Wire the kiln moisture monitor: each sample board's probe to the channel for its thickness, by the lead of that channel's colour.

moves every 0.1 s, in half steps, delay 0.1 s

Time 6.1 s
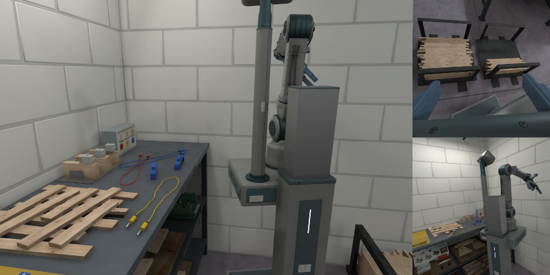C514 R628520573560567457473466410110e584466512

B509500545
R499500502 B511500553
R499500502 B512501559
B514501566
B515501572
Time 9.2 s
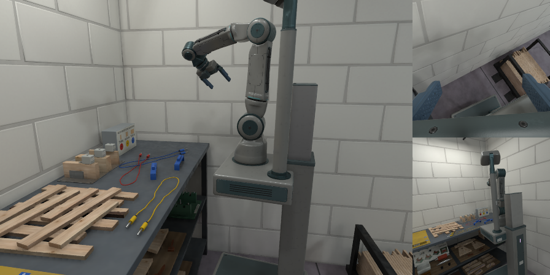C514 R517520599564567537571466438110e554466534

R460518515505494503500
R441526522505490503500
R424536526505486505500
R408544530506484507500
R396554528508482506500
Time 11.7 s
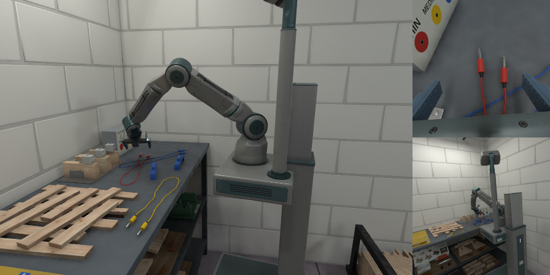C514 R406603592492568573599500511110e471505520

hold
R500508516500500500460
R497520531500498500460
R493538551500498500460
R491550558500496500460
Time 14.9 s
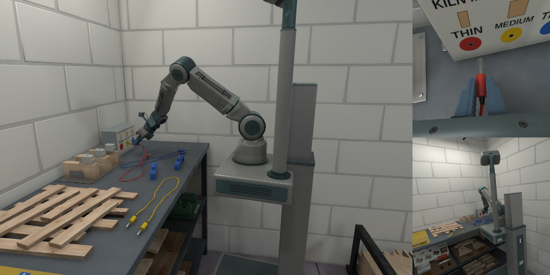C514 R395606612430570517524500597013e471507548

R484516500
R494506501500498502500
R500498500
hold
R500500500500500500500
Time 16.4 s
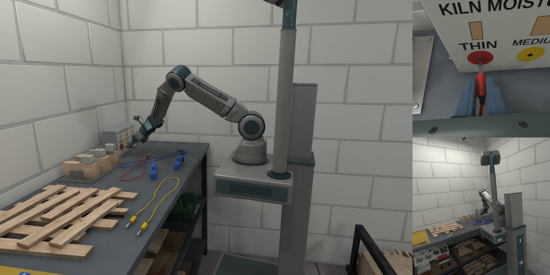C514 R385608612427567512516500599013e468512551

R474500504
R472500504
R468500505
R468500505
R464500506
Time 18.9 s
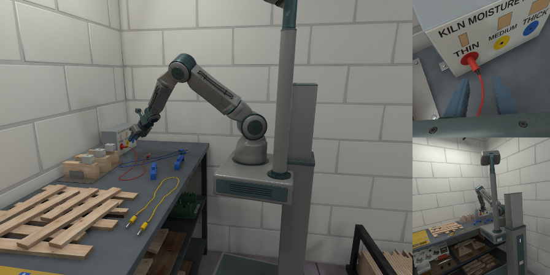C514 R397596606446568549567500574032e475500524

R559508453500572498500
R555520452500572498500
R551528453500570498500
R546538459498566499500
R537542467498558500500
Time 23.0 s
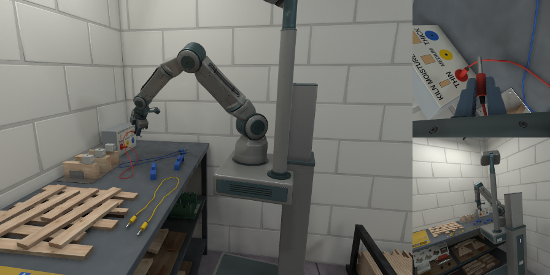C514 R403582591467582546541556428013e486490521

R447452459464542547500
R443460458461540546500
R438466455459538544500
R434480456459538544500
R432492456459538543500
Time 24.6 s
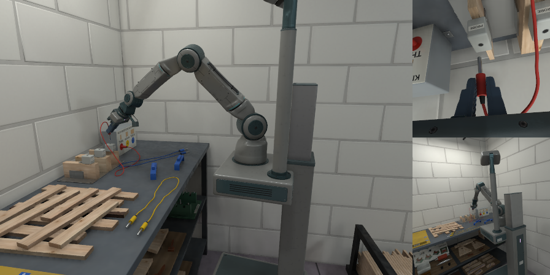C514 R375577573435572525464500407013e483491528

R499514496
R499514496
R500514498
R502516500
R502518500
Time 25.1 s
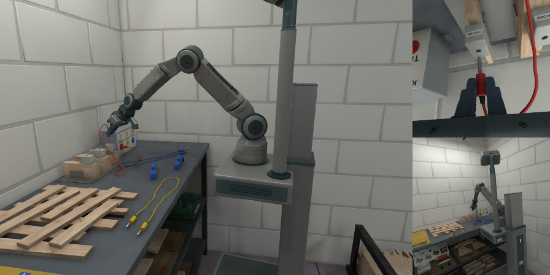C514 R375581572435572525464500407013e482492529

R500520500
R500522500
R500524500
R500526500
R500530500
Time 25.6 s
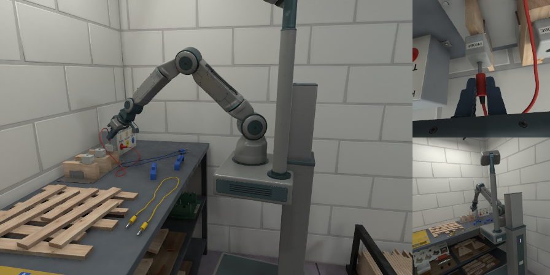C514 R375585572435571526464500407013e480494531

R500540500
R500544500
R500550500
R500550500
hold
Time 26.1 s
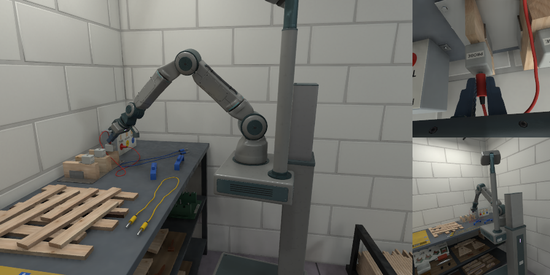C514 R375590573433569526464500407013e479495535

hold
R500542498
R500546498
R500548498
hold
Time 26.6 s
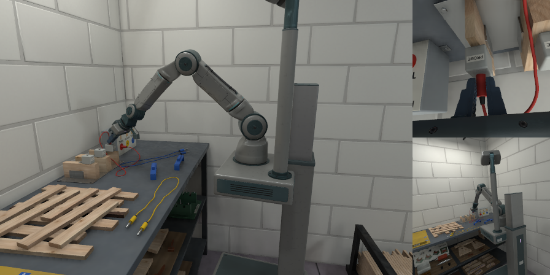C514 R375590573432568527463500407013e479495535

R500548500495498489500
hold
hold
R500552498
R500558498
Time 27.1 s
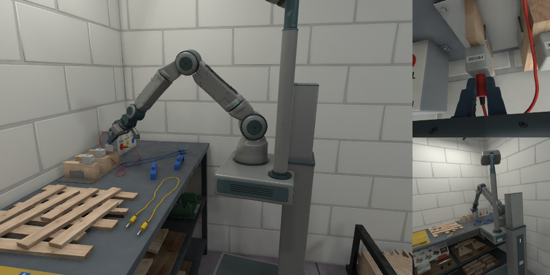C514 R375590573432568526464500407013e479495536

hold
hold
R501550498
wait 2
R501528498
R501510498
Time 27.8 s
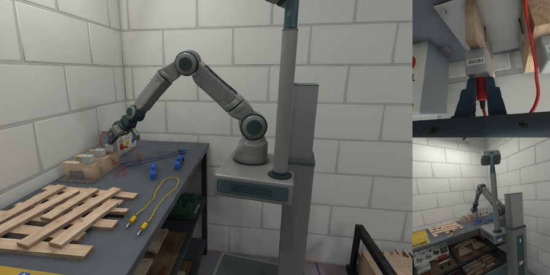C514 R375591573432568526464500407013e479496536

R500500498
R500494500
hold
hold
R500496500500500500519
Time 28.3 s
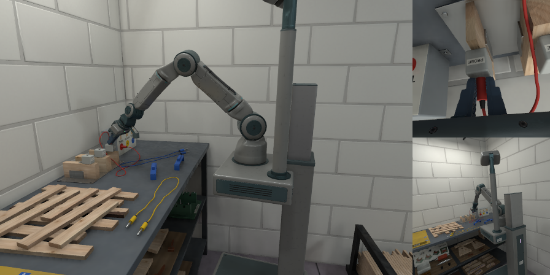C514 R375591573435572525464500407013e479496534

R502498500
R514490499
R533482499501498496500
R558474509506492480500e529474465
R577474521510486465500
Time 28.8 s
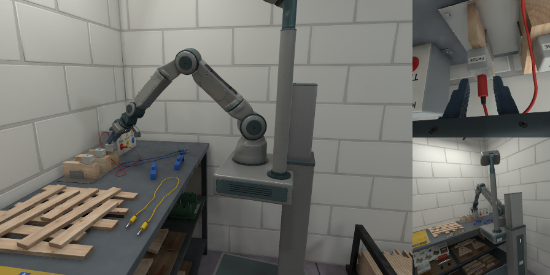C514 R379588573436573525465501406032e483492531

R590482534513480452500
R600494551513476443500
R604504560515472441500
R601510565513470442500
R600514569513470440500
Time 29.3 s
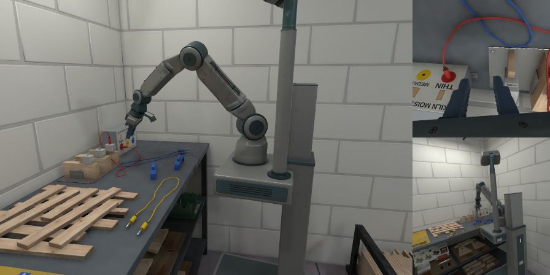C514 R404586584468592525491523403032e486489528

R599518571513468440500
R597524572511466440500
R593526573511468440500e465532516
R591530573511468440500e460540513
R587536572509468440500e456546514
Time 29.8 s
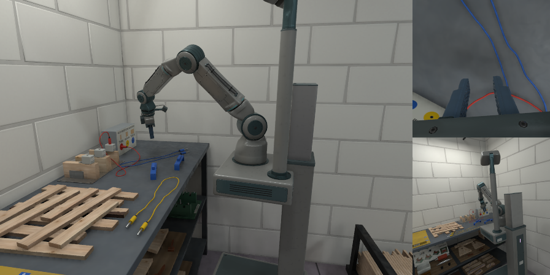C514 R429591602511594531533526409032e479495533

R587540572507470441500
R579544568507474441500
R569548558508476445500
R554548547505480452500
R536542533503488469500
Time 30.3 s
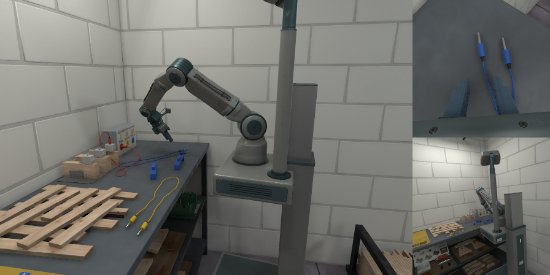C514 R449602619546577544563506423032e467510537

R521534520503496485500
R510518506
R502506501
hold
hold
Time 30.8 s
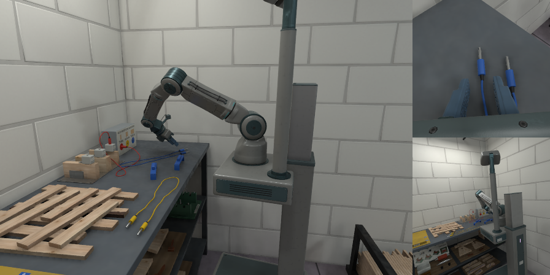C514 R453608623553571546566500425032e465515538

R508508506500498500500
R516516515
R528526522
R531534528
R528536524
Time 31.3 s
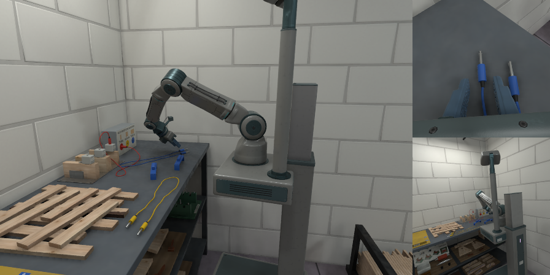C514 R457613627552571547567500425032e464517541

R523532519
R515526513
R510520508
R505510503
hold
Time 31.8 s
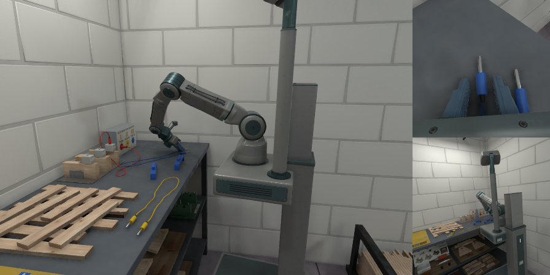C514 R461619630552571547567500425032e462520544

hold
hold
R500500500500498500468
hold
hold
hold
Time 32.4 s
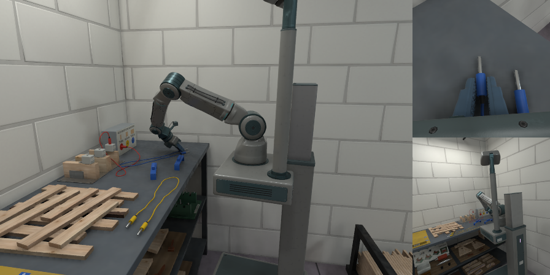C514 R461619630552571547567500426013e463520544

hold
hold
R499482502500496500500e504490491
R495462503500488502500e512472481
R487444507500470502500
R482436512502452501500
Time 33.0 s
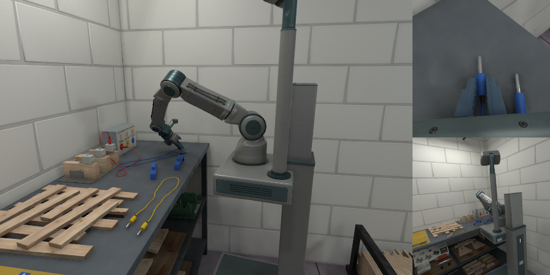C514 R460612631546572552574501433013e465514540

R469432516503438503500
R457432520503432505500
R444440523503432505500
R435450528503432505500
R424464528501432506500
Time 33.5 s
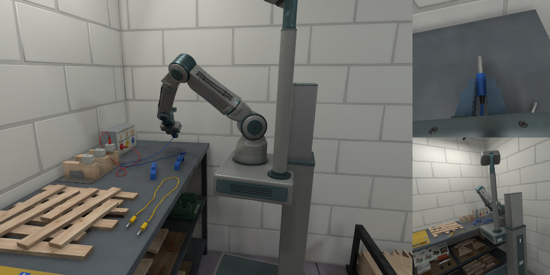C514 R448596637506571570599505486013e476499535

R420476529501432506500
R419488529499432506500
R416498526497432505500
R416508526497432505500
R417516523497430507500
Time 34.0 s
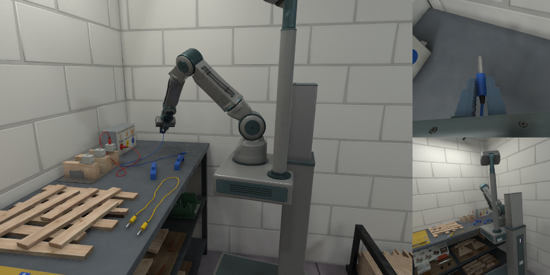C514 R427593643463571560589509545013e482494551

R420524517495430505500e545512633
R421526514495430505500e549526640
R426528515495432505500e531546622
R429534512493432506500
R438540506493438504500
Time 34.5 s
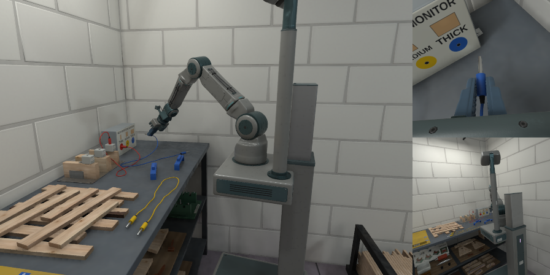C514 R406600647433570524546514588013e489503581

R448540506494446501500
R462534505496462501500
R472528502498478500500
R486516501
hold
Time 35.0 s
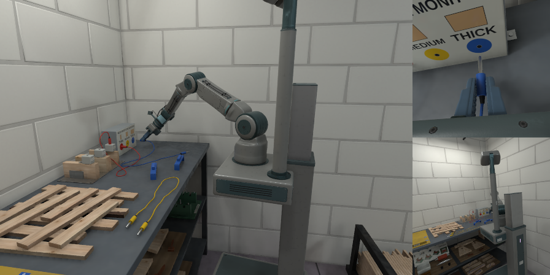C514 R397608648429571500517517597013e484519590

R500498500500500502500
hold
hold
R495500503
R489498505500498502500
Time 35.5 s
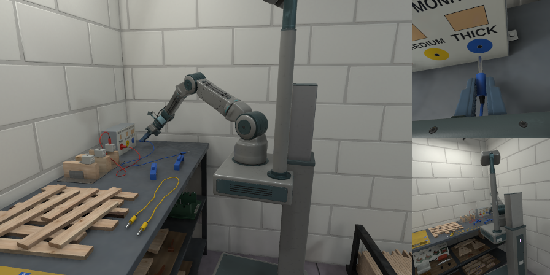C514 R397608648428570500517517597013e484519590

R484500504
R484500504500500502500
R484500502
R482500502
R481500505
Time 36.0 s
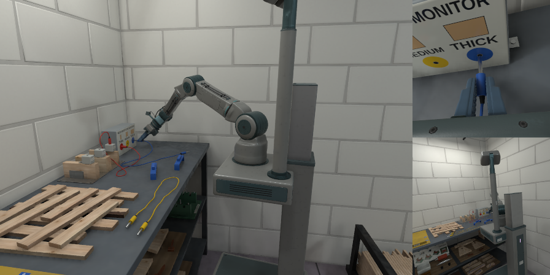C514 R393608649428569500516517597013e482522590

R479500505
R475500506
R470498505
R464498506
R466498506
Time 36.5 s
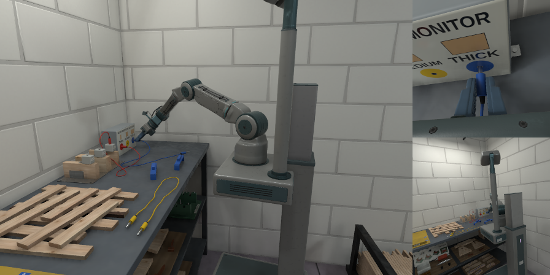C514 R388608650429570499516517597013e480527590

R464500506
R470500505
R476500504
hold
hold
R486500501
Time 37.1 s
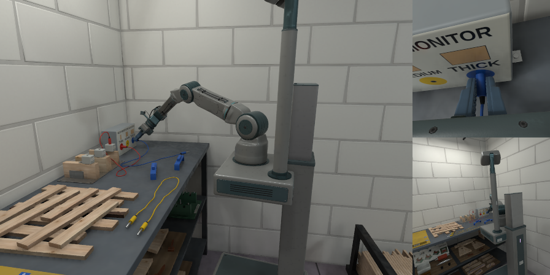C514 R386608651429570499516517597013e478530590

R494500499
R500500498
R504500499
R506500499
hold
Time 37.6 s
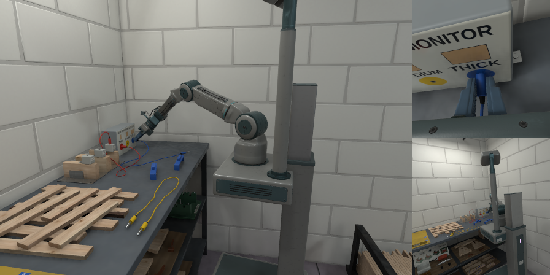C514 R386608651428569501517517597013e479528590

R503500497
hold
R504500499500498500519
R502500500
R502496500
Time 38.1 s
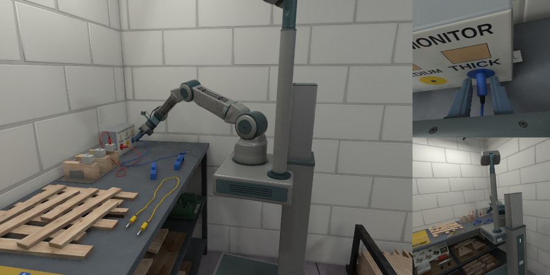C514 R386608650428569500516516597032e479528590

R510484498500502500500
R523470495500506500500
R541456490502526500500
R554452485502546500500
R562454477503560497500
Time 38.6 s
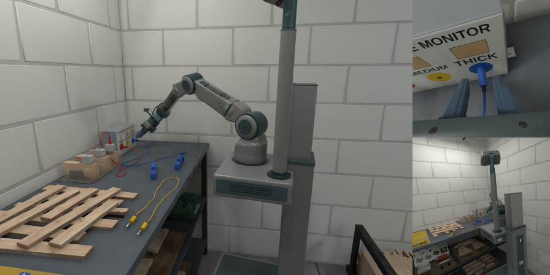C514 R394600649429569513533516593032e483513584

R567462472505566497500
R566474468505566495500e515424416
R568482464503564493500e484450389
R569488459503564493500
R572488455503568493500
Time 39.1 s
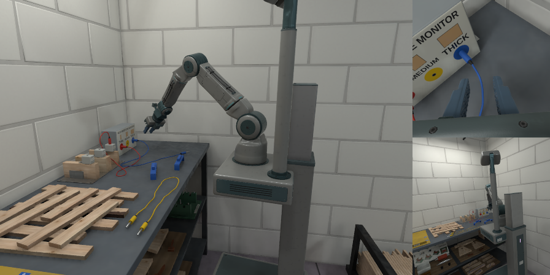C514 R411593640451570551579511561032e483496558

R575488452503570493500
R577494451503572493500
R576502447501572494500
R574506446501572494500
R573510444501572494500
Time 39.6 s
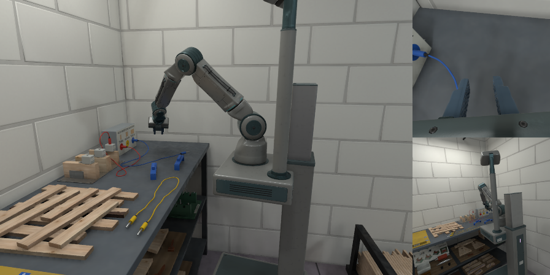C514 R431592627493572569600507503032e481494536

R575516441499572494500
R573524442497570495500
R571530444497570495500
R563540452497568495500e467536498
R554546461497564497500
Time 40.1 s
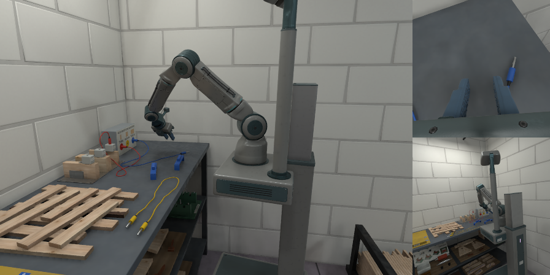C514 R450599612538572558583502444032e476499532

R540546476498546499500
R527540492498526499500
R515526501500512498500
R504512501500504500500
hold
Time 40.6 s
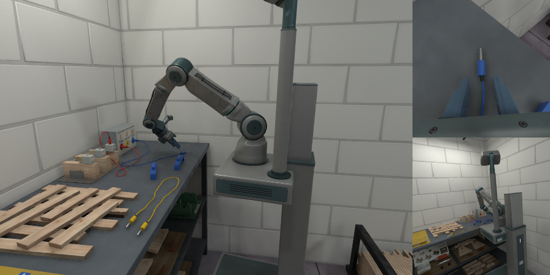C514 R456607609551572546567500426032e471505535

hold
R506508507
R516516515
R526528523500502500500
R529534528
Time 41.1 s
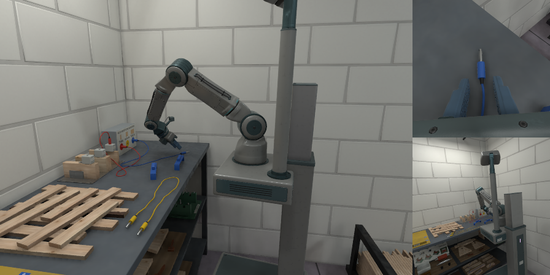C514 R459610612551573546567500426032e470506537

R526536525500502500500
R521532520
R515526513
R510520508
R505510503500500500500
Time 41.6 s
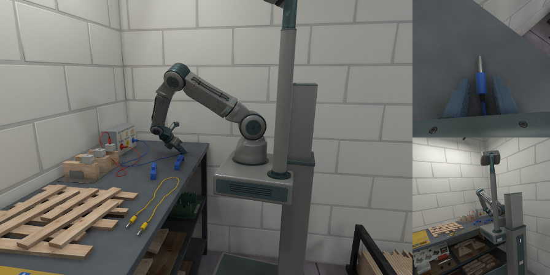C514 R464618616551573546566500425032e467510540

hold
hold
R500500500500500500468
hold
hold
hold
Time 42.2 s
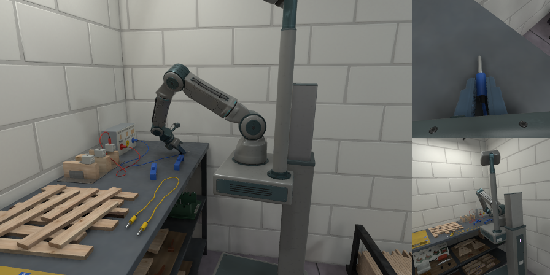C514 R465618616551573546566500425012e467511541

hold
hold
R498482499500500502500
R493460497504502507500
R483434490509506521500
R471418480514508534500
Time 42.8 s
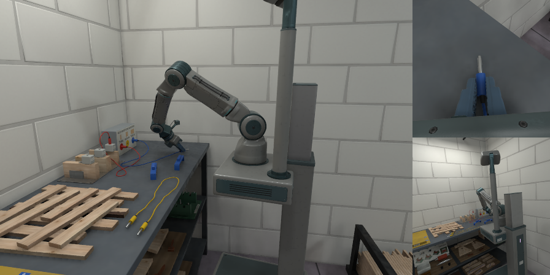C514 R463611616547575547565507424012e471505538

R451412466516510543500
R436414455513512548500
R424424446510514551500e561444447
R418432439508514552500
R413442434506514552500
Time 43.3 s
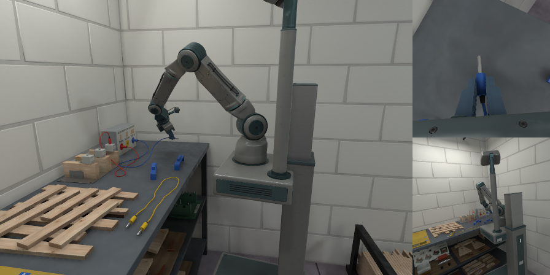C514 R446590603518583552545540420012e487488525

R408448431502514553500
R406456430498514554500
R403460428494512553500
R403466426489512552500
R403470426487512550500
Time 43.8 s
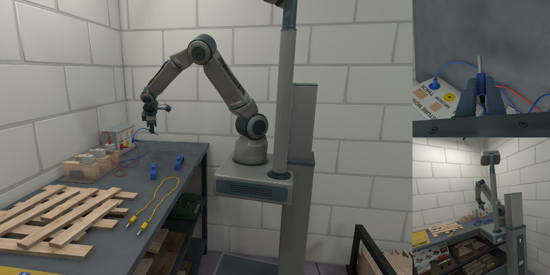C514 R422579585484585550513552415012e496483517

R400474425485514551500
R400478425481512550500
R400484425476512549500
R398488425474512547500
R396494424472510546500
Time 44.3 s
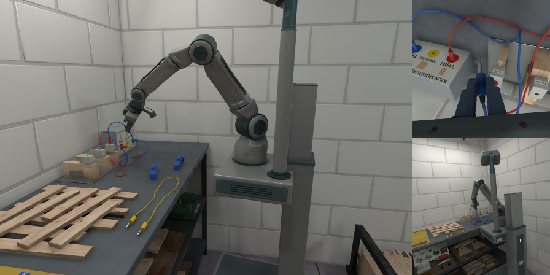C514 R396573565453579538482534408012e494485513

R398500425469510542500
R407510437468508538500
R418520449470506532500
R441526469480504521500
R463524484488502511500
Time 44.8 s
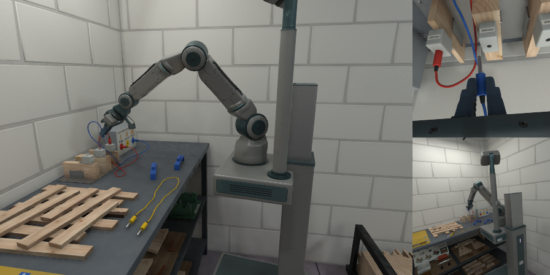C514 R373576550433570524469503405012e486491516

R485516495
R496506501499500502500
hold
hold
R500506502
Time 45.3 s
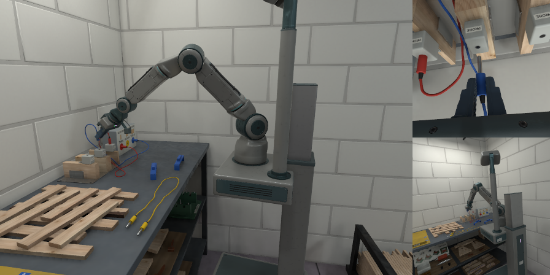C514 R371579549431569523469500405012e484492517

R502512501
R502516501
R502516500
R500516500
R500518500
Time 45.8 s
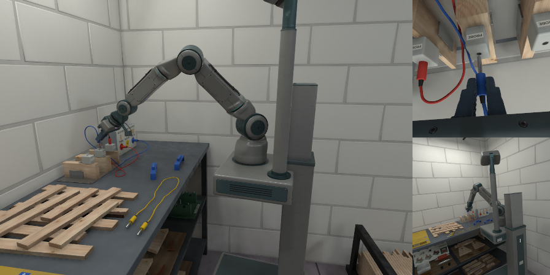C514 R371582549431569523469500405012e483493517

R500520500
R500526500
R500526500
R502532500
R500542500
